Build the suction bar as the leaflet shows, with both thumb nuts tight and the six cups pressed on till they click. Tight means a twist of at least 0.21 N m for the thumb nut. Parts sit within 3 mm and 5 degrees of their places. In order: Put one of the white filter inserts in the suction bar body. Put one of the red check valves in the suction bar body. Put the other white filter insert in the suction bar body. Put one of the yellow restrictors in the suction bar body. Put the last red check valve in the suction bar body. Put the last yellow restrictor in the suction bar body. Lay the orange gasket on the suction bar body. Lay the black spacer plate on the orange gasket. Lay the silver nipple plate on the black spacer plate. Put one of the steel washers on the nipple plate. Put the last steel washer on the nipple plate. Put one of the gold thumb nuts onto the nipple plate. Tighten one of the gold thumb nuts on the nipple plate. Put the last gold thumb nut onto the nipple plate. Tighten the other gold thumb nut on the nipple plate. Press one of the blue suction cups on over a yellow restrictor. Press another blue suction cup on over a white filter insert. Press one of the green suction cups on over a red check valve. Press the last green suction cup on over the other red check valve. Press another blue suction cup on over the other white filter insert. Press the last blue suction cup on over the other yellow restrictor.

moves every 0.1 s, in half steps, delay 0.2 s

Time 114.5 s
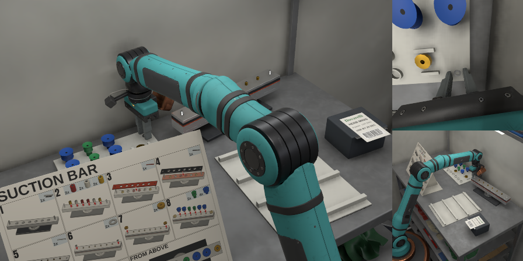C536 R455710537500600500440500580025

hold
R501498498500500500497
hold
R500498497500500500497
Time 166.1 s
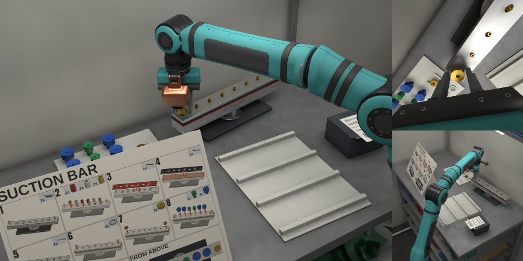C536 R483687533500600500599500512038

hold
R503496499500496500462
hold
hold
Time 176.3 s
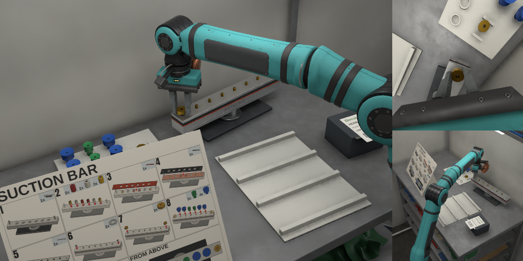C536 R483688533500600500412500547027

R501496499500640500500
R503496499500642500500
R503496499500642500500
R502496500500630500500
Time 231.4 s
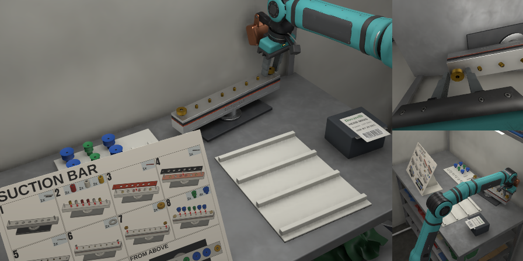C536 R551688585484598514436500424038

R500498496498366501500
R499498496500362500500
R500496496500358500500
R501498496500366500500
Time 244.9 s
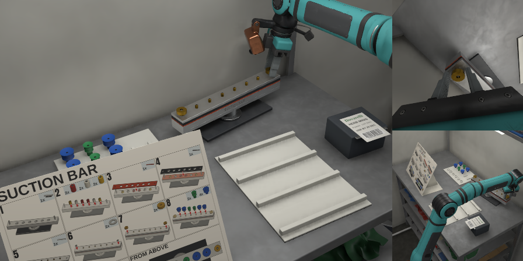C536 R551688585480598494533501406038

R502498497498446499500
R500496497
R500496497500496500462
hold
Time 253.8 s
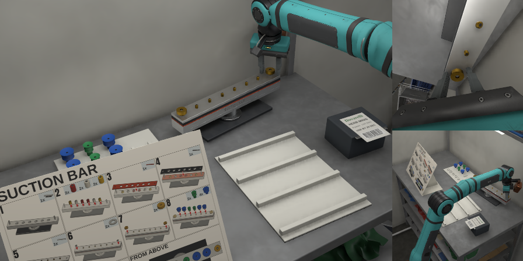C536 R552686585507598519406500535040

R517454466
R509476479
hold
hold
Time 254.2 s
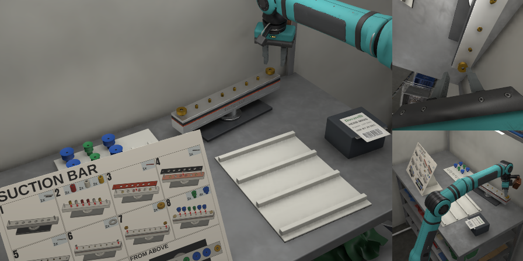C536 R554677580506598520406499535040

hold
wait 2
R504496499
hold
hold
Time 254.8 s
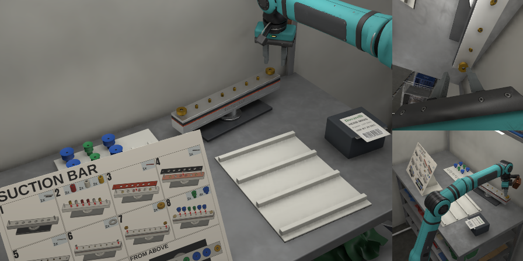C536 R554677581507598519406499535040

hold
hold
B500502500
B501508500
B503516500
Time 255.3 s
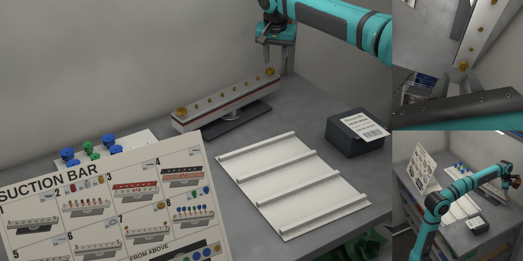C536 R555677581507598519406499535040

B506525500
B507534500
B509543500
B510550501
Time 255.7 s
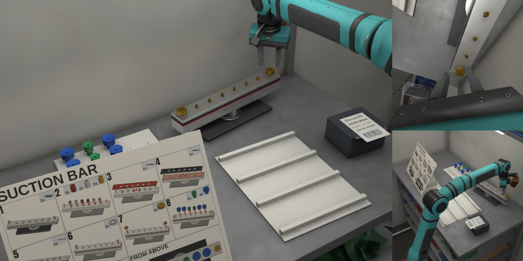C536 R547677576506598519406499535040

B511557501
R499498498 B512562501
B513567500
B514571501
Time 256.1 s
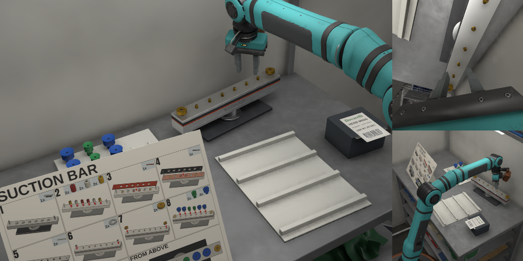C536 R527677565506598519406499534040

B515574501
B515575501
B515575501
B515575501
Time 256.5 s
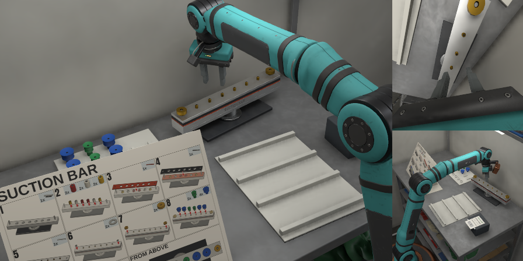C536 R500677551507598519406499534040

B515573501
B514570501
B513565501
B512560501
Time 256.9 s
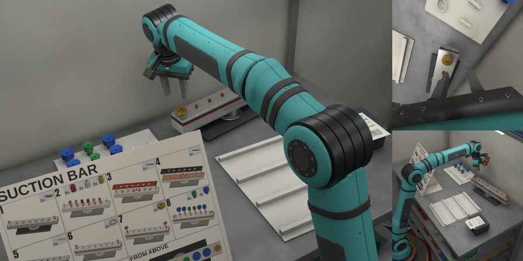C536 R474677536507598519406500534040

B511554500
B509548500
B508540500
B506531501
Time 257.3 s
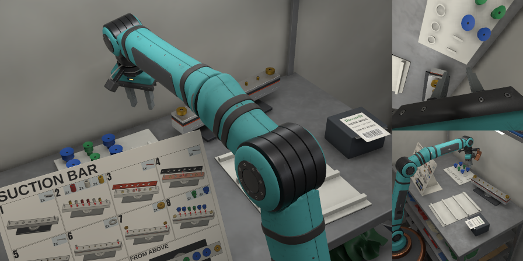C536 R454677525507598519406500534040

B505522501
B503513500
hold
hold
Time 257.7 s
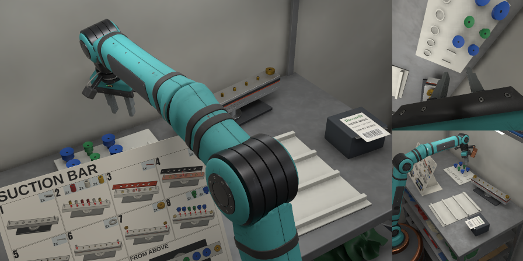C536 R445677519507598520406500534040

hold
hold
hold
R489520483491512505510
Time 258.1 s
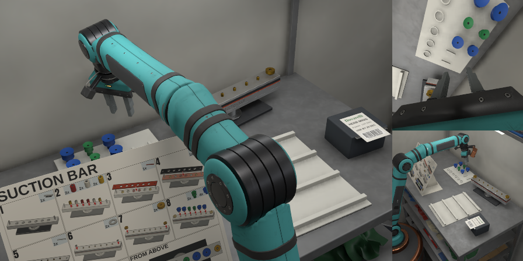C536 R445677520506598519406499534040

R478544468482526509500
R464574454473538512500
R459588450469542513500
R470586461477532511500
R483574475486520508500
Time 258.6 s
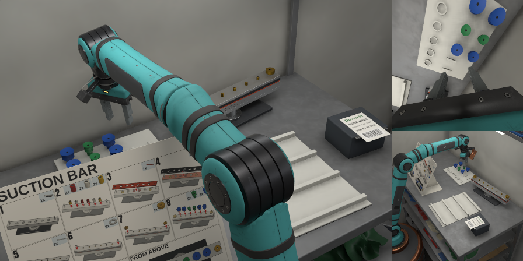C536 R441685515504600509412499547050

R495546489
hold
hold
hold
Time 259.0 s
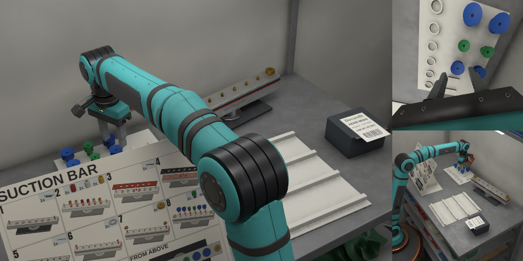C536 R438697511500600500418500557050

hold
hold
R500498500
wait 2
R501498497
R501498497
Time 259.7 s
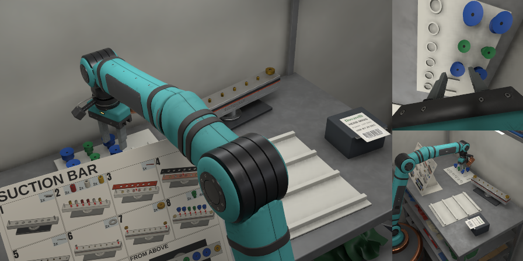C536 R438697511500600500418500557050

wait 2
R501516497
R501534497
R501548497
R501548497
R502532499500500500500
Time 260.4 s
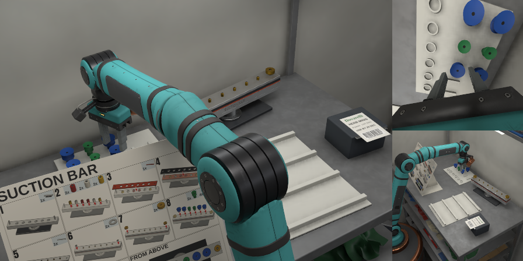C536 R438701511500600500418500557050

R501516497
hold
hold
hold
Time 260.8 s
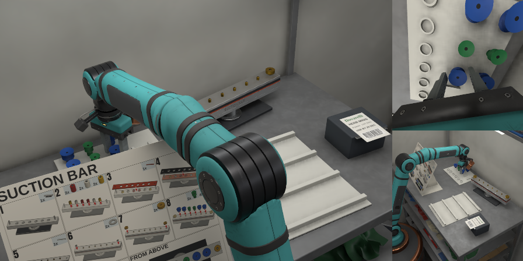C536 R438706511500600500418500557050

hold
R502498499500500500460
R502498499500500500460
R502498499500500500460
R502496499500500500490
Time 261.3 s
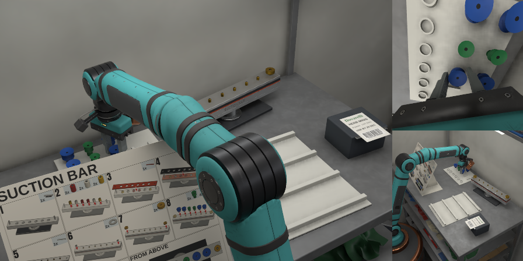C536 R438706511500600500418500557036

R502496499500500500490
R499498498500500500490
R499498498
hold
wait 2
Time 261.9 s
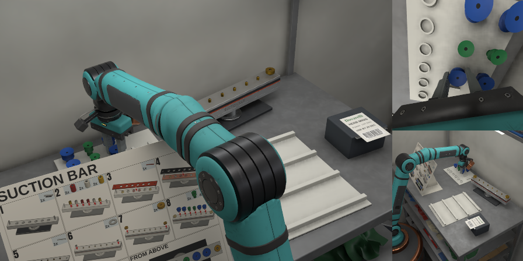C536 R438706511500600500418500557036

hold
R501468497
R504438499
R515408504
R535402515
R567414534500502500500
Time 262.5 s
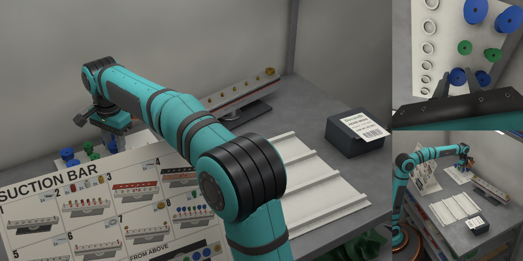C536 R438699511500600500418500557036

R599430551
R622446564500504500500
R632452566
R635456569
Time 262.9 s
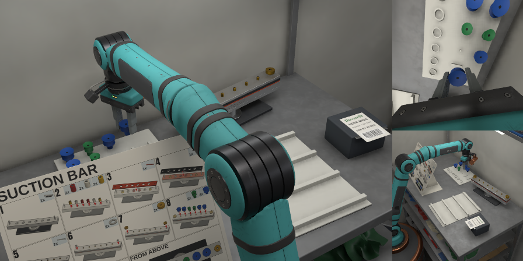C536 R452686519500600500418500558036

R635456568502502499500
R634456569502504499500
R632458567
R622468562
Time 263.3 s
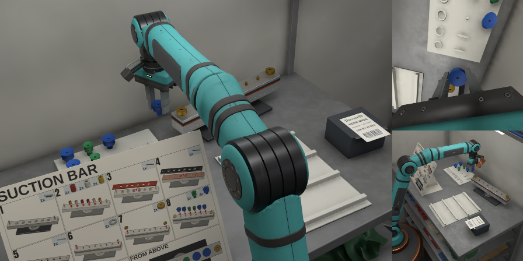C536 R474679530499600500419499559036

R607486553500502497500
R571516535
R538540517
R512540503
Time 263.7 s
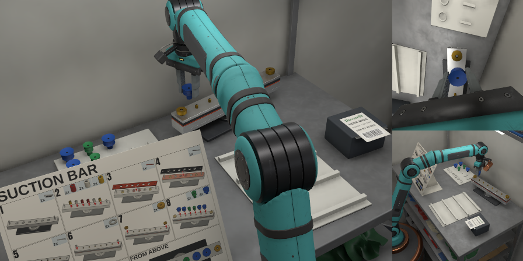C536 R492676540500600500420500560036

R503522498500500500500
R500504497
hold
hold
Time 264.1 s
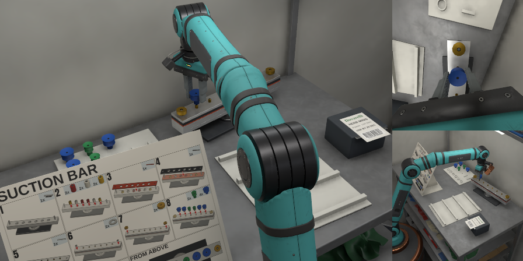C536 R494682541500600500420500560036

hold
hold
R498496497
hold
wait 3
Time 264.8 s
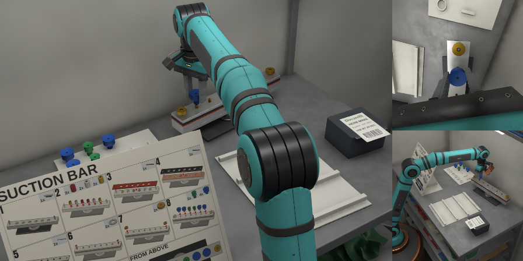C536 R494682541500600500420500560036

hold
R499498496502500499500
R499502496503500498500
R499506496
R500510497
R500512497
R500510497
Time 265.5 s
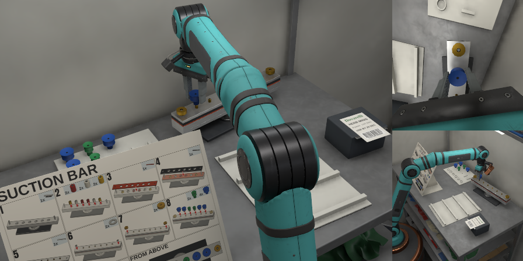C536 R493683541501600501420500560036

R500510497
R500512497
R500516497
R500518497
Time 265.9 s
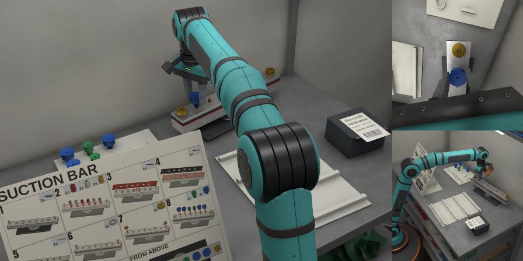C536 R494684541501600501420500560036

R500518497500500500500
hold
hold
hold
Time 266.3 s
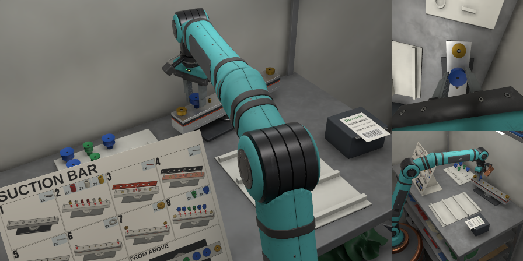C536 R494686541501600502420500560036

R500500497
R500492497
R500490497
hold
hold
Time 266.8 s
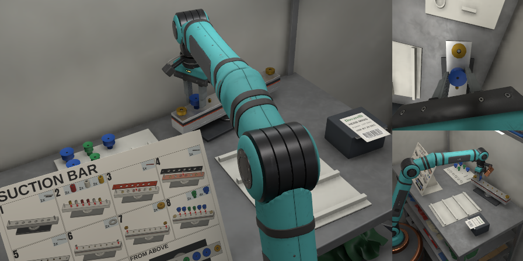C536 R494686541501600501420500560036

R500492497502500499511
R500494497
hold
hold
hold
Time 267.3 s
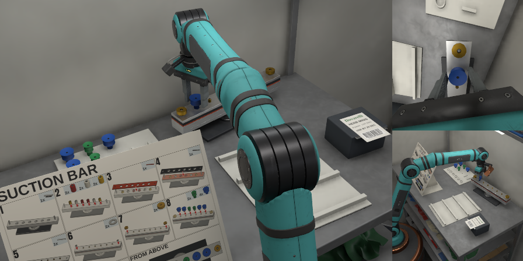C536 R494685541501600501420500560047

hold
R499470496
R495442494
R475424484
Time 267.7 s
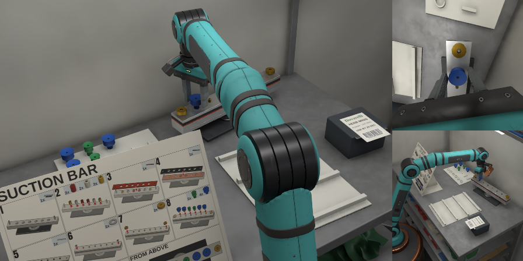C536 R494685541501600501420500560047

R450430470501500502503
R415462454
R390494438498498501500
R372518431
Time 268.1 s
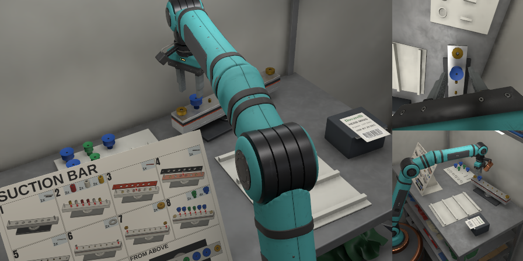C536 R487674537501600502420500561050

R367526427
R368526427
R367528425498498501500
R368528426
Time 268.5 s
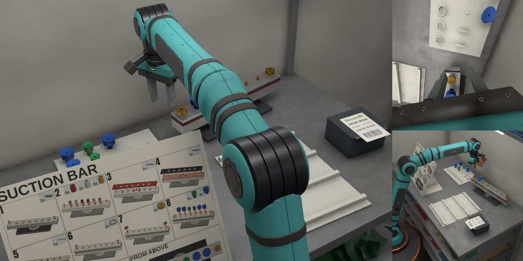C536 R466678526501600501420500560050

R366530427500496503500
R367528427
R367528426
R367528425498498501500
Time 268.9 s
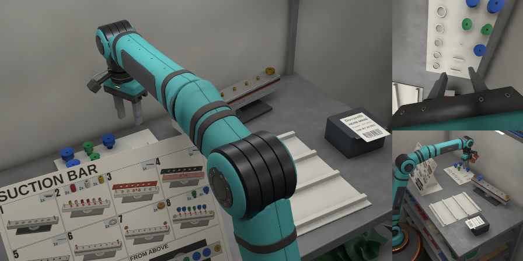C536 R444683514501600501419500558050

R369530427498498501500
R374530430
R385532434
R418542453
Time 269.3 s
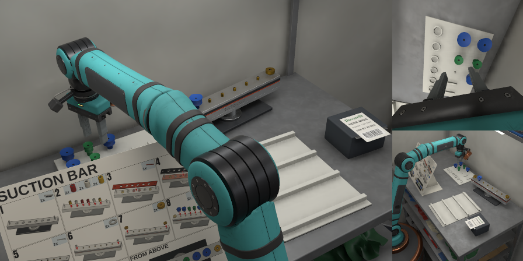C536 R422688503501600500418500558050

R453550472
R483540490
R498520497
R502504499
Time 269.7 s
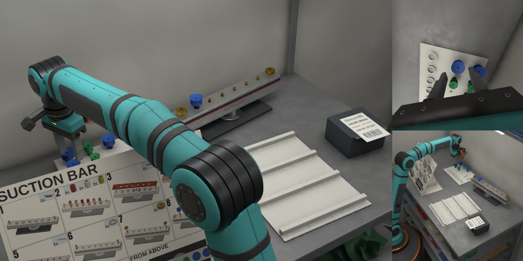C536 R411696497501600500418500558050

R503498498500498500500
R502498499
hold
hold
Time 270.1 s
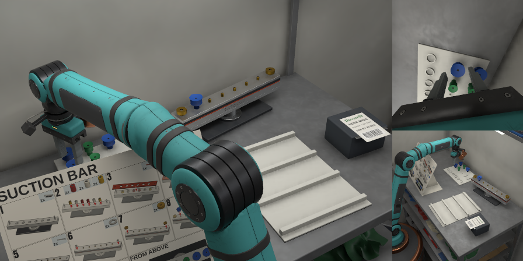C536 R411697497500600500418500557050

hold
hold
R506498501
hold
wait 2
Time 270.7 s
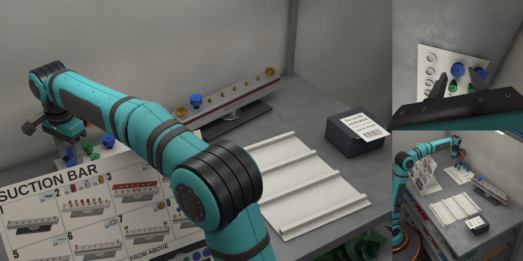C536 R412697497500600500418500557050

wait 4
R500514500
R500532500
R500548500
R500548500
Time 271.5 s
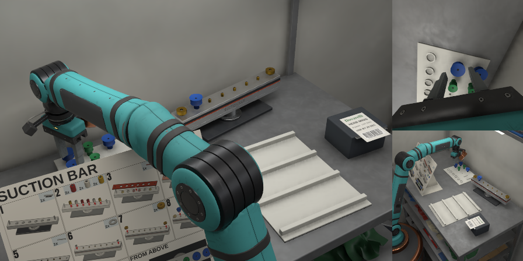C536 R412699497500600500418500557050

R501534497
hold
hold
hold
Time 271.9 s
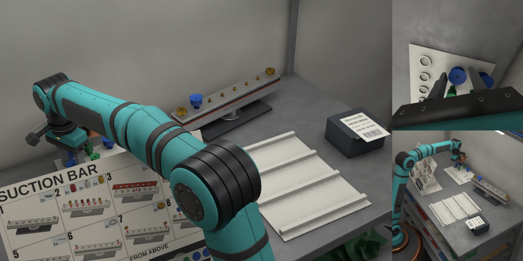C536 R411706497500600500418500557050

R502496499501500502460
R502496499500500500460
R502496499500500500460
R502498499
hold
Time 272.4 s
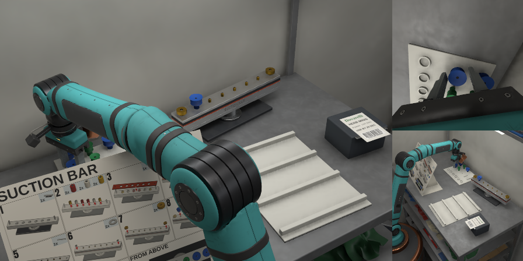C536 R411706497500600500418500557050

R502498499500500500464
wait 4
R502468499
R504438499
R517408507
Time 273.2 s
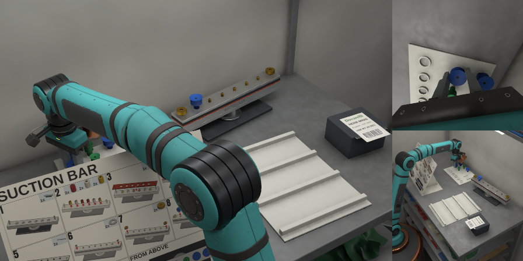C536 R411706497500600500418500557036

R537398518
R571410539499502503500
R604428555
R627444568500502500500
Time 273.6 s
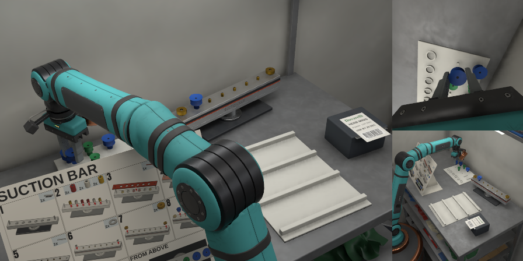C536 R415692499500600500418500557036

R634452572
R637456573500502497500
R638458574
R638462574500504500500
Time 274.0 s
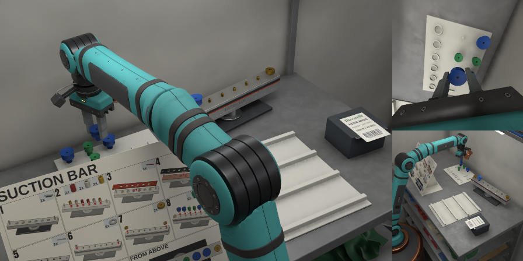C536 R434683510499600500418500558036

R639466575
R638470576
R640476573502502499500
R639480574
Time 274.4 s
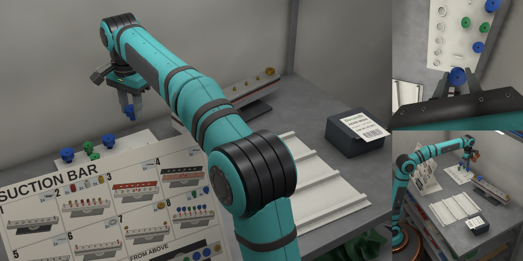C536 R457677522499600500419499559036

R640484576
R640486575502502499500
R639492574
R627500567
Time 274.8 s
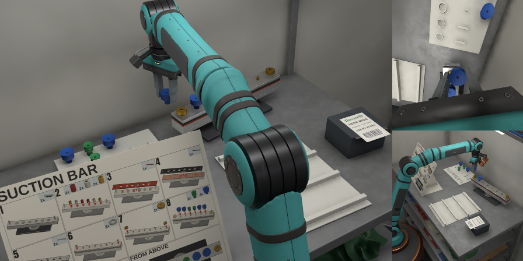C536 R480674535499600500420499560036

R610514557500502497500
R573534537
R539550518
R511542504
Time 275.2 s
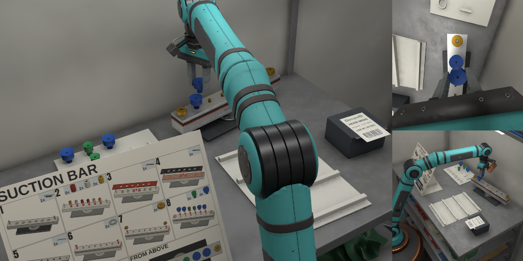C536 R501675546499600500420500561036

R502522499
hold
hold
hold
